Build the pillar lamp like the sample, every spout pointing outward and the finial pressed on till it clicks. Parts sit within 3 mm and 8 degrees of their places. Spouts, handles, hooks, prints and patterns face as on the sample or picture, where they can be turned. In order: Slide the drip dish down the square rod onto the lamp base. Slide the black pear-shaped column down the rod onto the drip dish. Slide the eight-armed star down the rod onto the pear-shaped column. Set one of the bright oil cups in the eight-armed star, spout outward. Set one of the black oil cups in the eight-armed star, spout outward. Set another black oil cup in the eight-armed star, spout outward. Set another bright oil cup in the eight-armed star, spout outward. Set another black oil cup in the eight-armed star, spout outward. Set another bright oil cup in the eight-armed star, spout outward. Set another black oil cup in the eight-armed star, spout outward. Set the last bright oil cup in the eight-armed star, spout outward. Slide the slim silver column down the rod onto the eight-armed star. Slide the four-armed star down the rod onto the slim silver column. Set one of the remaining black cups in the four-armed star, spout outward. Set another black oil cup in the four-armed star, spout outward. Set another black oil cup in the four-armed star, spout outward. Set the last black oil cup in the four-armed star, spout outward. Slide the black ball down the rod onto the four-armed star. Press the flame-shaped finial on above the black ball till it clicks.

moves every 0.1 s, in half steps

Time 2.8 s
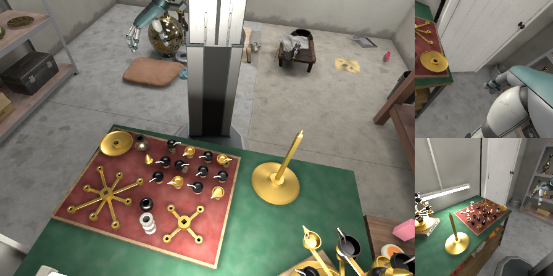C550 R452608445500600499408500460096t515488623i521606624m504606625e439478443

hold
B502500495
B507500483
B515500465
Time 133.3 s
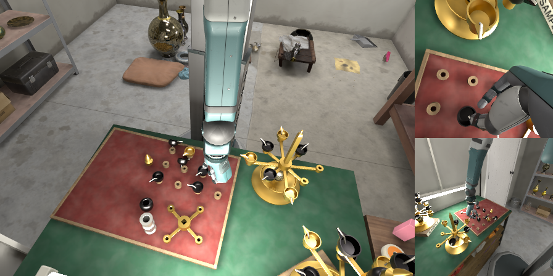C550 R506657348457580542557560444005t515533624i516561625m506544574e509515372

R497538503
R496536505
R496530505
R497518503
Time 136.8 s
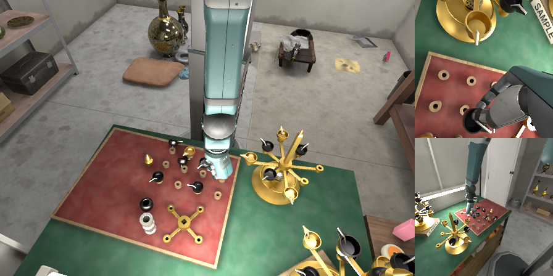C550 R506651348457580542557560444000t515540624i516556625m506544570e508509371

hold
hold
hold
R507486498500496500500
R516468497500490500500
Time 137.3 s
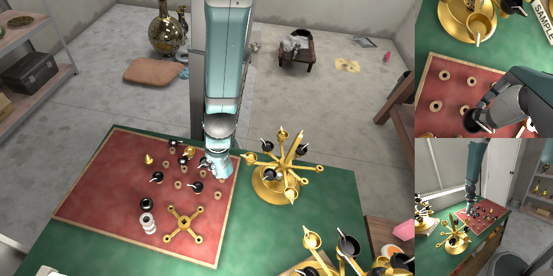C550 R506650348457580542558560445000t515540624i516556625m506544570e509509371

R532444491500480500500
R550424489500470500500
R566406485500462500500
R576396486500456500500
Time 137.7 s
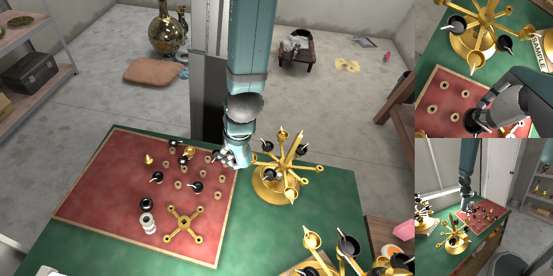C550 R517633345448580530569560459000t515540624i516556625m506544570e516495371

R580392486502454501500
R582392486502452501500
R584394487502452501500
R586398487502452501500
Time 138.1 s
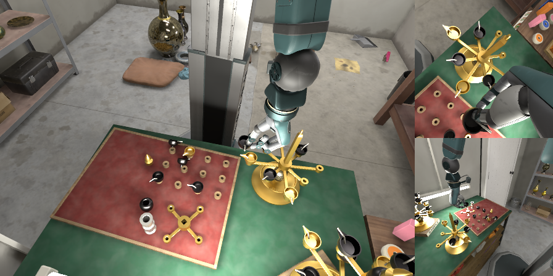C550 R532614342442580513578560482000t515540624i516556625m506544570e528477377

R588402488502452501500
R594414488500448500500
R604456489500442500500
R610506491500440500500
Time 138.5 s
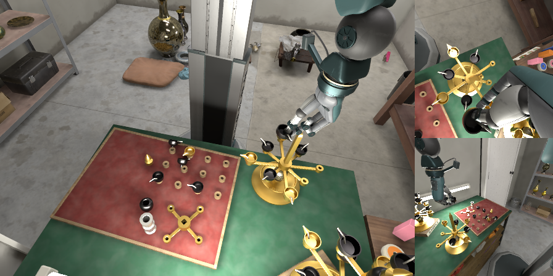C550 R554598339441580488578560516000t515540624i516556625m506544570e538468384

R604558491502446501500
R587592492500456500500
R568614497500464500500
R555618499498470499500
